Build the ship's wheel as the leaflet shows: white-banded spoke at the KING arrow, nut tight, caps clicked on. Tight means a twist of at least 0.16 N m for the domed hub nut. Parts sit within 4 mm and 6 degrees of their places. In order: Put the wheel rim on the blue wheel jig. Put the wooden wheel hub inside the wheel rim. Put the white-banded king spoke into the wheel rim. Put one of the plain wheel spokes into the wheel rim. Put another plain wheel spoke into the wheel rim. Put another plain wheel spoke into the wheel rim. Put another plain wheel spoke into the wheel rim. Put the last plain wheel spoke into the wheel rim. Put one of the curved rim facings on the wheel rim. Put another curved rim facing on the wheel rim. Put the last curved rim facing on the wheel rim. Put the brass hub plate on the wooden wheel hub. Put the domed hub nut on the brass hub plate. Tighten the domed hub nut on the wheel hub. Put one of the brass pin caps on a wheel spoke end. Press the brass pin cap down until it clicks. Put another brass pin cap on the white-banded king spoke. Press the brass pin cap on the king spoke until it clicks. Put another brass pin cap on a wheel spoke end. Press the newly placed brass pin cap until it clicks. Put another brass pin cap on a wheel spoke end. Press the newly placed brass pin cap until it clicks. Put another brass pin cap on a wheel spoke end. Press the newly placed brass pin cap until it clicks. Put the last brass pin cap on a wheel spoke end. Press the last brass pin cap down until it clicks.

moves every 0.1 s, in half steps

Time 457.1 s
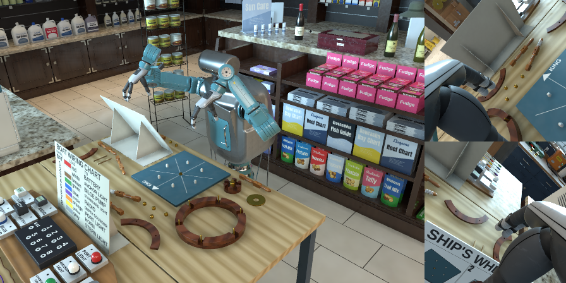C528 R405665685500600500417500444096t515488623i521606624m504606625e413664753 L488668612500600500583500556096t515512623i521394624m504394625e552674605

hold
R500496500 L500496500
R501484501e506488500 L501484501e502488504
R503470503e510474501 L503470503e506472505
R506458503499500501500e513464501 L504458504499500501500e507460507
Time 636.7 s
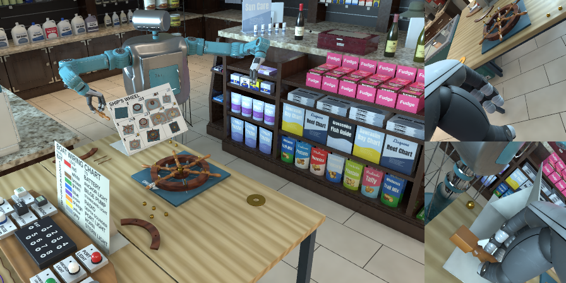C528 R344689708500600499573500568012t516531624i521557625m504558626e301648752 L557683778500600500537500593030t515476624i521431625m504430625e538657858

R512402475502516499500
R522412454500528500500e537492460 Le500502500
R533430431501540502500e547488452
R541446416501550502500e554484447
R544460408500554500500
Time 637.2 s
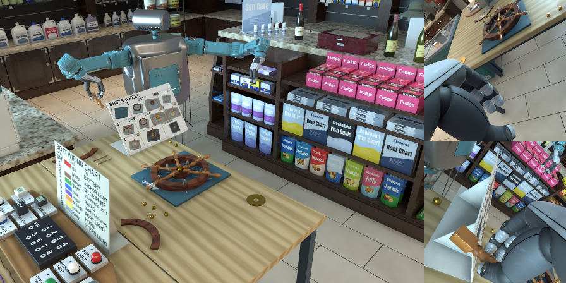C528 R350668694500600500589500545012t516531624i521557625m504558626e311645741 L557682778500600500537500593030t515476624i521431625m504430625e538657858

R543466405500556500500
R544470402498558501500
R544472402498558501500
R544480402498558501500
R544498406498556501500
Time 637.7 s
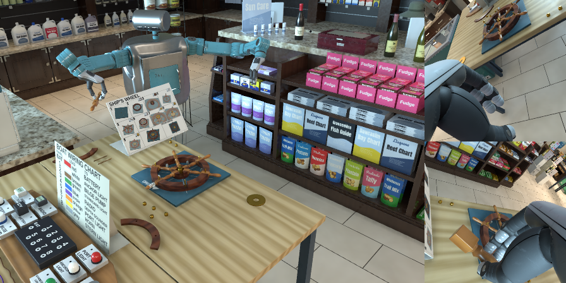C528 R361660672501600501600499500012t516531624i521557625m504558626e329639730 L557683778500600500537500593030t515476624i521431625m504430625e538657858

R533540425499544503500
R522578448496530501500
R509604471
R500612489498504501500e468550511
R499614498
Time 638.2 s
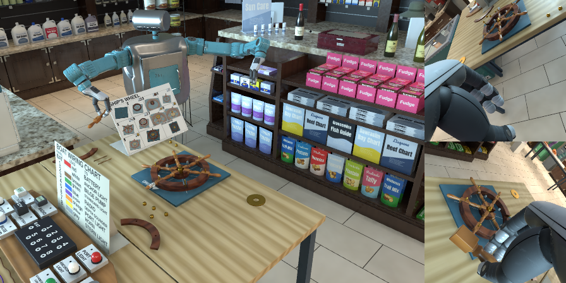C528 R367678658500600501596500472012t516531624i521557625m504558626e332646728 L557683778500600500537500593030t515476624i521431625m504430625e538657858

R500610500
R500602500
R498588501
R498564501
R500540500
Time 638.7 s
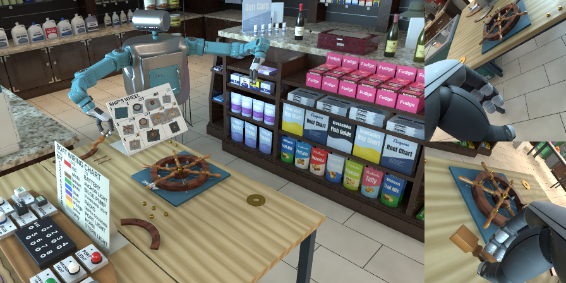C528 R367703658500600501596500472012t516531624i521557625m504558626e329656730 L557682778500600500537500593030t515476624i521431625m504430625e538657858

R500518500
R500506500
hold
hold
B502503500
B506510500
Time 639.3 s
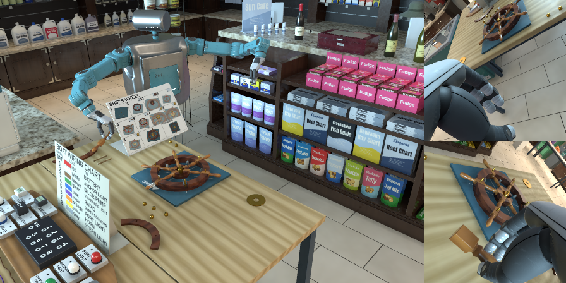C528 R367705658500600500596500472012t516531624i521557625m504558626e330657730 L557682778500600500537500593030t515476624i521431625m504430625e538657858

Ri500495499m501496498 B511519500
B517529500
B523537500
B527544500
B530550500
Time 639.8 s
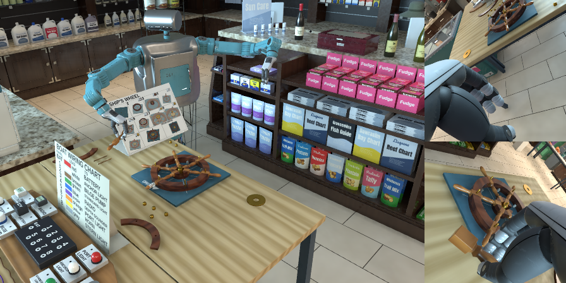C528 R387705658500600500596500472012t516531624i521557626m505558625e349657730 L577682778500600500537500593030t515476624i521431625m504430625e558657858

B532553500
B533555500
B533554500
B532551500
B529547500
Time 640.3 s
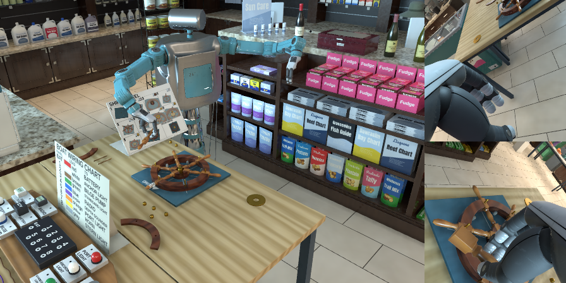C528 R422705659500600500596500472012t516531624i521557626m505558625e384657731 L612683779500600500537500593030t515476624i521431625m504430625e593657859

B525541500
B520534500
B515526500
B509516500
B504506500
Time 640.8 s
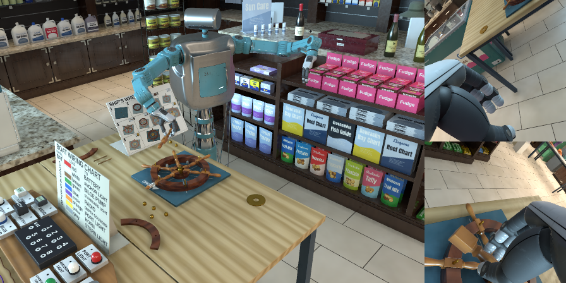C528 R443705659500600500596500472012t516531624i521557626m505558625e404657731 L633683779500600500537500593030t515476624i521431625m504430625e613657860

B505499500
B513496500
B523496500
B532495500
B540493500
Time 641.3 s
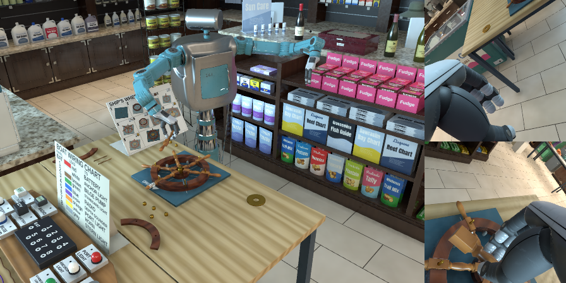C528 R446705650500600500596500472012t516531624i521557626m505558625e408657723 L636683770500600500537500593030t515476624i521431625m504430625e616657851

B547492499
B553491499
B558489500
B562488500
B565488499
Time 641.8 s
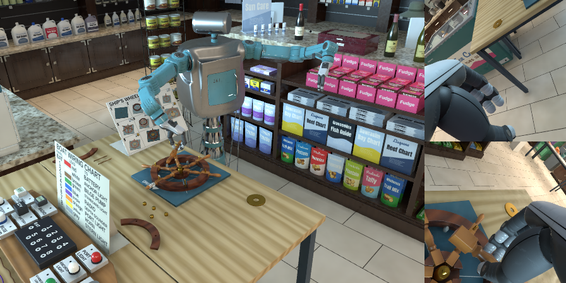C528 R455705625500600500596500472012t516531624i521557626m505558625e419657694 L645683745500600500537500593030t515476624i521431625m504430625e628657822

B566488499
B566488500
B565488500
B563488499
B559489499
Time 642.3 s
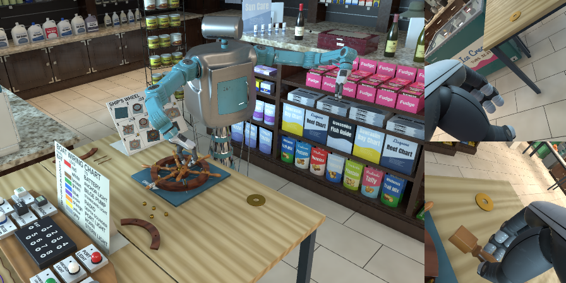C528 R470705588500600500596500472012t516531624i521557626m505558625e432657660 L660683707500600500538500593030t515476624i521431625m504430625e641657787

B554490500
B548491500
B542492500
B534494500
B525496500
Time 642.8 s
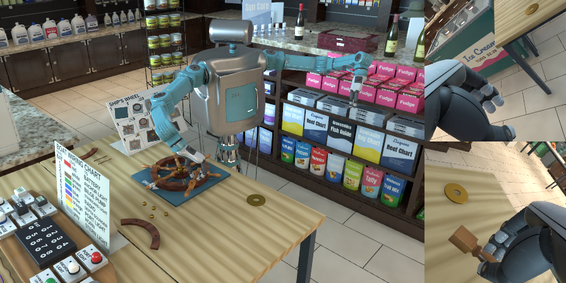C528 R479705563500600501596500472012t516531624i521557626m505558625e442657636 L670683682500600500538500593030t515476624i521431625m504430625e651657763

B516497500
B507498500
hold
hold
hold
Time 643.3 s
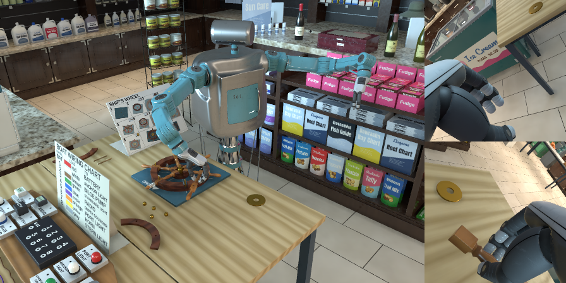C528 R481705559500600500596500472012t516531624i521557626m505558625e443657632 L671682679500600500538500593030t515476624i521431625m504430625e652657759

hold
hold
hold
hold
hold
Re503512501
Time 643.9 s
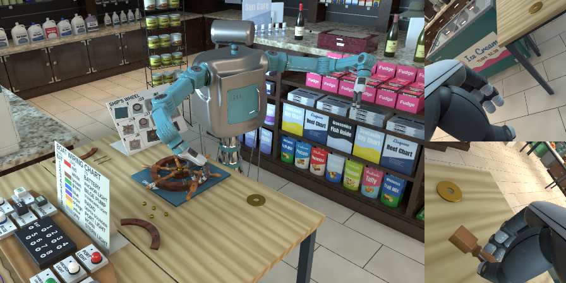C528 R481705559500600500596500472012t516531624i521557626m505558625e443657632 L671683679500600500538500593030t515476624i521431625m504430625e652657759

Re506522500
Re508524499
Re510522499
Re511522500
Re515524499
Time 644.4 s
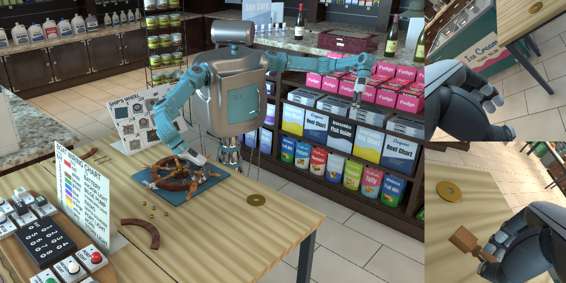C528 R481705559500600500596500472012t516531624i521557626m505558625e445663632 L671682679500600500538500593030t515476624i521431625m504430625e652657759

Re516524498
Re516522498
Re518520498
Re521520499
Re523520498
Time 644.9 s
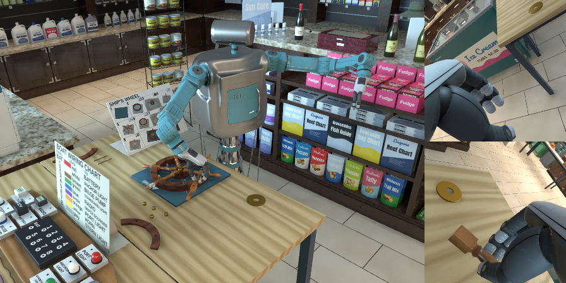C528 R481705559500600500596500472012t516531624i521557626m505558625e450669632 L671682679500600500538500593030t515476624i521431625m504430625e652657759

Re525520498
Re524516496
hold
hold
hold
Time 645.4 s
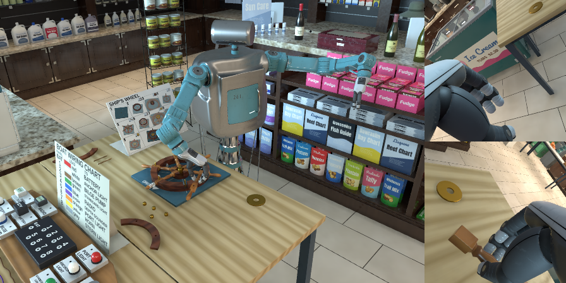C528 R481705559500600500596500472012t516531624i521557626m505558625e454672631 L671683679500600500538500593030t515476624i521431625m504430625e652657759

R494504519500494500500t501510497
R485510541500488500500
R473518567500480500500
R464522585500474500500
R462526596500472500500
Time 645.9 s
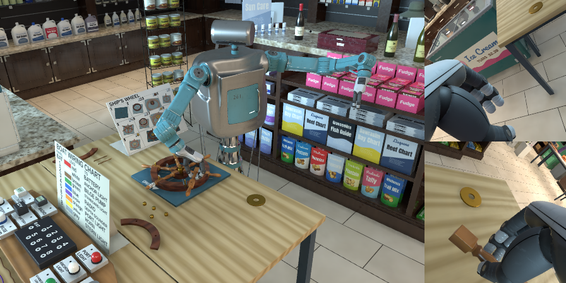C528 R476708572500600500599500485012t516531624i521558626m505558625e444681639 L671683679500600500538500593030t515476624i521431625m504430625e652657759

R461526599500470500500e430534565
R461526599502470499500e428518566
R461526599502470499500e427506568
R463528600502470499500e432502571
R464530596502470499500e442500569
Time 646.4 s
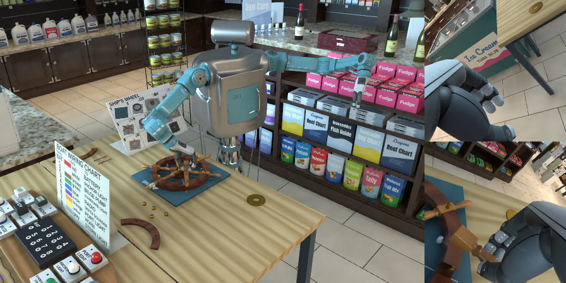C528 R466715598499600499599501511012t516531624i521558626m505558625e425686657 L671683679500600500538500593030t515476624i521431625m504430625e652657759

R468538583502474499500e456502562
R474544564502480499500e474510552
R486542537e490514531
R496532512502496499500
R501518502
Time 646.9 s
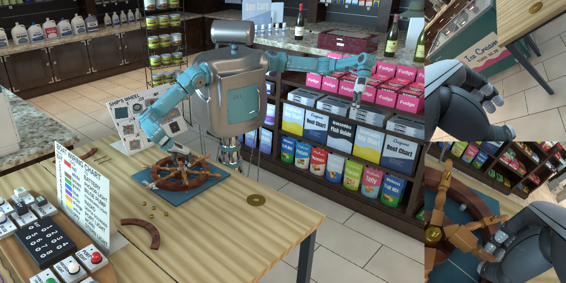C528 R460725612500600499597500525012t516531624i521558626m505558625e419689669 L671683679500600500538500593030t515476624i521431625m504430625e652657759

hold
R500502500
hold
hold
R500502500499500498500
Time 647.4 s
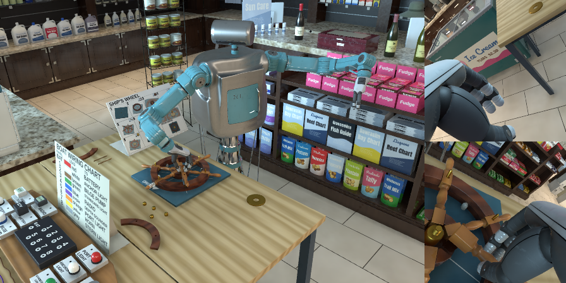C528 R460726612500600500597500526012t516531624i521558626m505558625e419689669 L671683679500600500538500593030t515476624i521431625m504430625e652657759

R500504500501500496500
R500508500500500494500
R500510500500500494500
R500510500499500496500
R500510500
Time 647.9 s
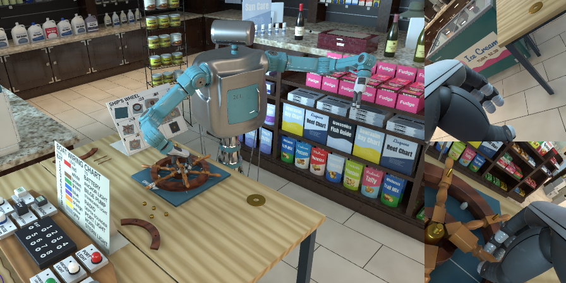C528 R461728612505600499597496526012t516531624i521558626m505558625e420690670 L671683679500600500538500593030t515476624i521431625m504430625e652657759

R500510500
R500510500
R500506500
hold
R500502500
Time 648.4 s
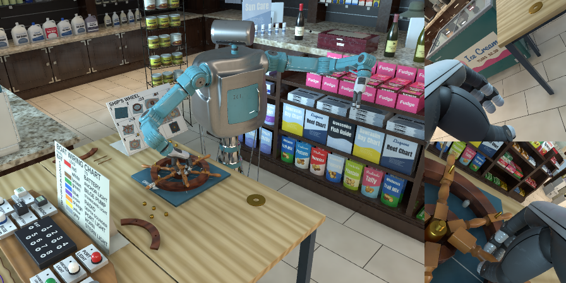C528 R461730612505600499597496526012t516531624i521558626m505558625e420691670 L671683679500600500538500593030t515476624i521431625m504430625e652657759

hold
hold
hold
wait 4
R500496500503498501500
R499490498507498502500
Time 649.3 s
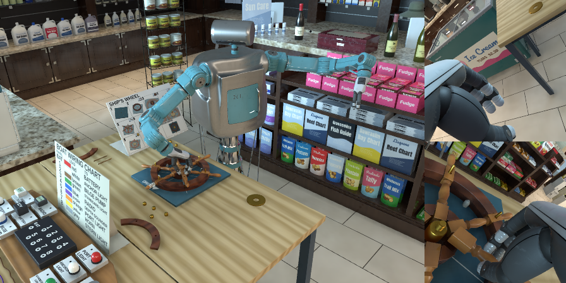C528 R461730612504600499596496526012t516531624i521558626m505558625e420691670 L671683679500600500538500593030t515476624i521431625m504430625e652657759

R501486497507500502500
R501486497504500501500
R500492500504500501500
hold
R500500500500500500500
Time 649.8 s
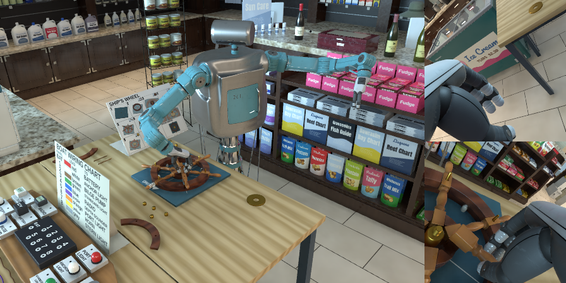C528 R461727612503600504596496526012t516531624i521558626m505558625e420689667 L671683679500600500538500593030t515476624i521431625m504430625e652657759

hold
hold
R500500500497500499500
R501504502494498496500
R501506502492498494500
R501508502492498496500
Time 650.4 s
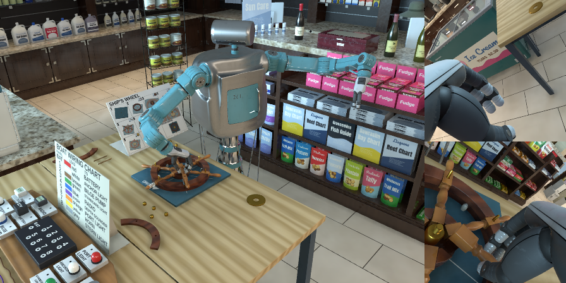C528 R461728612506600500596494527012t516531624i521558626m505558625e420690669 L671683679500600500538500593030t515476624i521431625m504430625e652657759

R501508502493500498500
R500510500497500499500
R500508500
hold
hold
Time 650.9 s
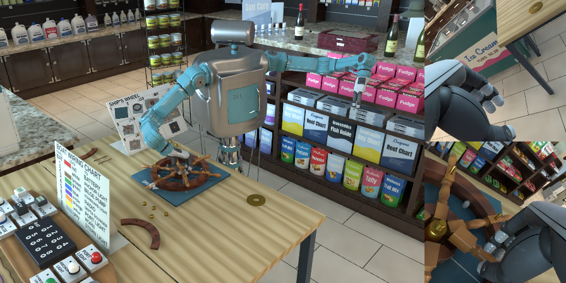C528 R461730612507600498596494528012t516531624i521558626m505557625e420692670 L671683679500600500538500593030t515476624i521431625m504430625e652657759

hold
R499496498503500501500
R497490499504498501500
R497486499505498502500t499509498i500494498
R499488498505498502500
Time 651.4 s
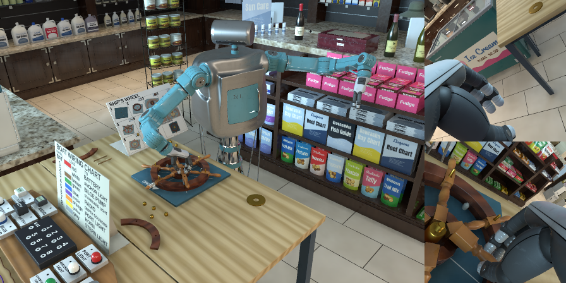C528 R460728612506600500596494528012t516531624i521558626m505558625e420690669 L671683679500600500538500593030t515476624i521431625m504430625e652657759

R500492500504500501500
R500496500
hold
hold
R500502500498502501500
R503504501494504500500
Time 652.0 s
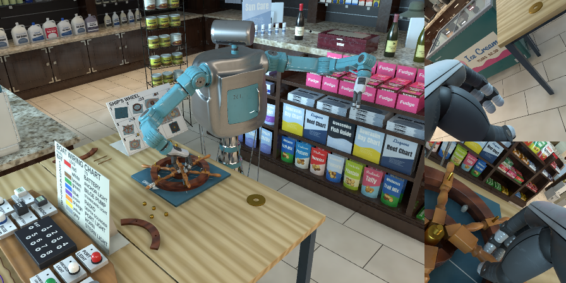C528 R461727612506600502596494528012t516531624i521557626m505558625e420690668 L671683679500600500538500593030t515476624i521431625m504430625e652657759

R503506501492506501500
R501508502494506500500
R500510500
R500512500
R500508500
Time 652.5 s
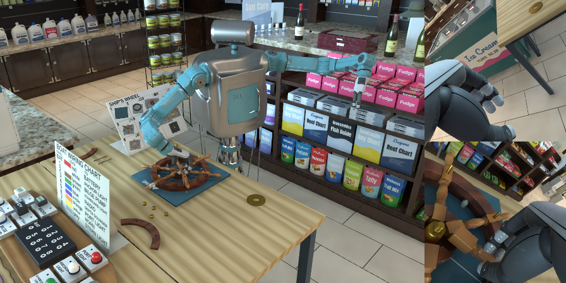C528 R461729612505600498597496525012t516531624i521557626m505558625e420692671 L671683679500600500538500593030t515476624i521431625m504430625e652657759

hold
hold
hold
R500502500
R500506500501502502500t501510497i500495498m499497499
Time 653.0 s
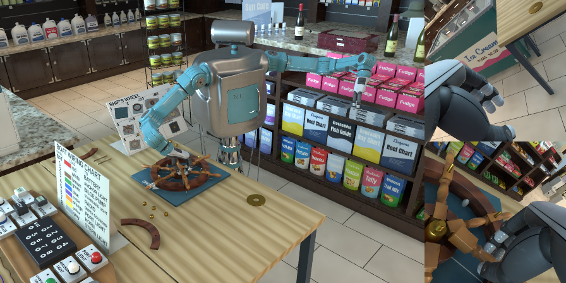C528 R461730612505600497597495525012t516531624i521557626m505558625e420692671 L671683679500600500538500593030t515476624i521431625m504430625e652657759

R503510501
R503512501
R500512500
R498510501
R500508500
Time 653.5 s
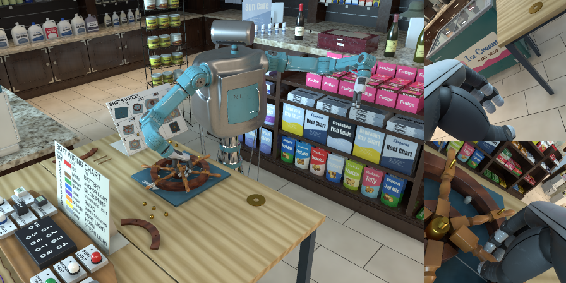C528 R461733612505600498597496524012t516532624i522558625m503558626e421693672 L671683679500600500538500593030t515476624i521431625m504430625e652657759

hold
hold
hold
R498502501497498499500
R496504501494496496500
R496508501494496496500
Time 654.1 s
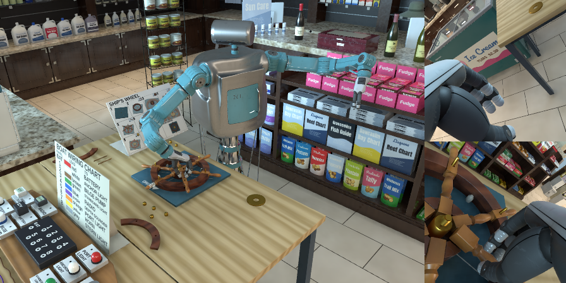C528 R461734612506600496597495525012t516532624i522558625m503558626e421693672 L671683679500600500538500593030t515476624i521431625m504430625e652657759

R498508501
R500510500
R500512500
R500510500
R500510500
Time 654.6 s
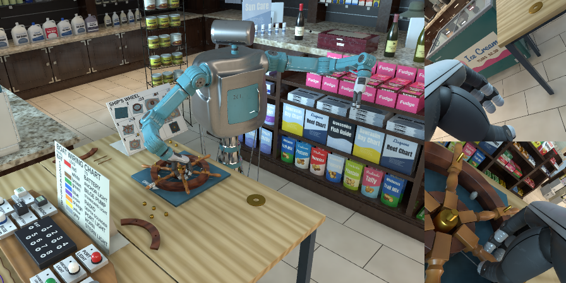C528 R460737612507600495596495526012t516532624i522558625m503558626e421694673 L671683679500600500538500593030t515476624i521431625m504430625e652657759

R500508500
hold
hold
hold
Rt500505499i499497499m500498499
Rt501500500i500499500m500499500
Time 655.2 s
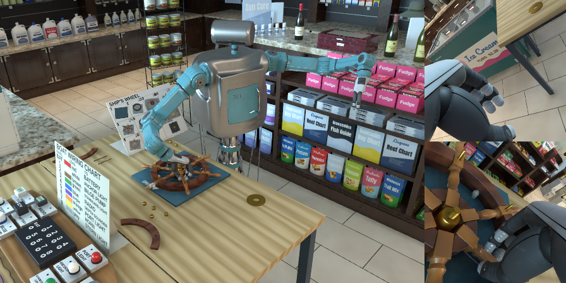C528 R460738612507600495596495526012t516531624i521558625m503558626e421695673 L671683679500600500538500593030t515476624i521431625m504430625e652657759

Rt500499500i500501500m500501500
Rt500499500i500502500m500502500
Rt500498500i500503500m500503500
Rt500497500i500503500m500503500
Rt500492500i500510500m500510500
Rt500487500i500514500m500515500
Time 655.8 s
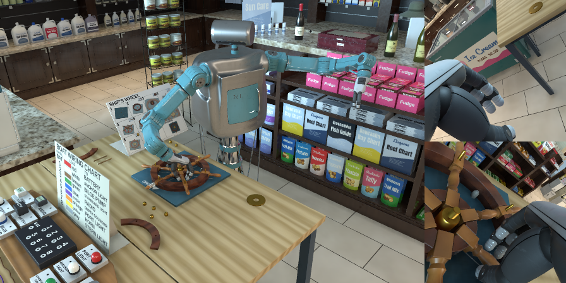C528 R460737612507600495596495526027t516524624i522566626m503566626e421695673 L671683679500600500538500593030t515476624i521431625m504430625e652657759

Rt499489500i500514500m501514500
Rt499494500
hold
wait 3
R502498499
hold
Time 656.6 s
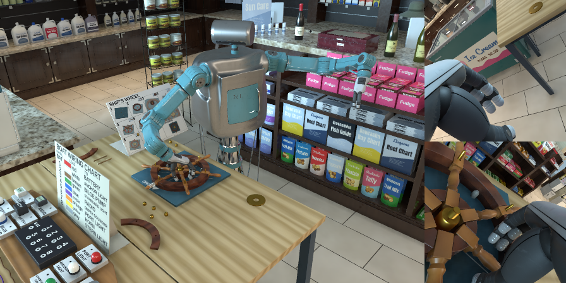C528 R461737612507600495596495526047t515516624i522578626m504578626e421695673 L671683679500600500538500593030t515476624i521431625m504430625e652657759

R500486500
R500464500
R490440501500504500500
R474420505500514500500
R449424512502530499500
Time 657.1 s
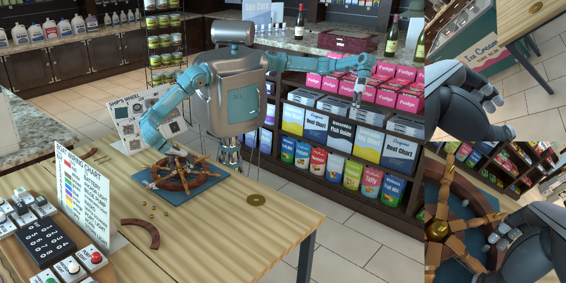C528 R458726612506600494597495522047t515516624i522578626m504578626e419691674 L671683678500600500538500593030t515476624i521431625m504430625e652657759

R419450518503548501500
R399478521503560501500
R392492524503566501500
R390498524503566501500
R389502522503566501500
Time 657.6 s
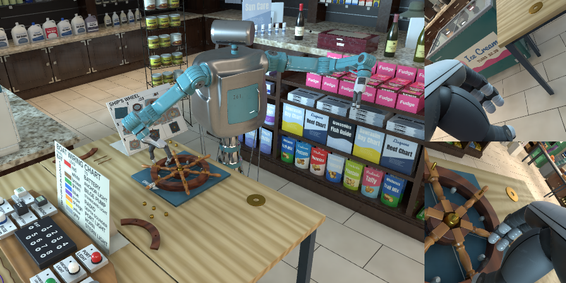C528 R433718618503600493595495470047t515516624i522578626m504578626e415694691 L671683679500600500538500593030t515476624i521431625m504430625e652657759

R389502522503568501500
R389502522503568503500
R389502522503566503500
R389502522504566501500
R389502522502566499500
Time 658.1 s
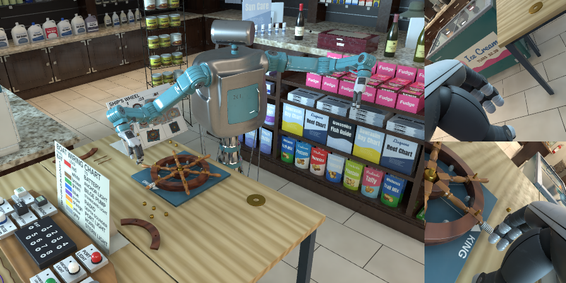C528 R404718624499600496561497421047t515516624i522578626m504578626e416695702 L671683679500600500538500593030t515476624i521431625m504430625e652657759

R389502522503566501500
R389502522503566501500
R389502522502566499500
R389504522502568499500
R389502522502568499500
